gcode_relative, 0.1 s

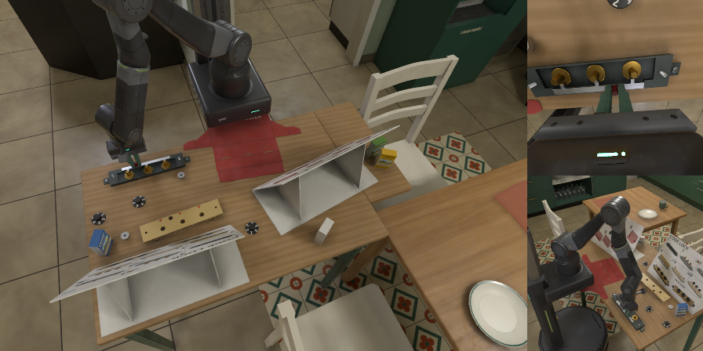R 227 -408 834, 0 0 -100, 0 -100 0, 11. Base. Camera 967 -253 1770, -49 23 -84, 36 93 4

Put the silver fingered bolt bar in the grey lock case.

G91 G1 X0.0 Y-0.5 Z-1.3 A0.0 B0.0 C0.0 S0.0
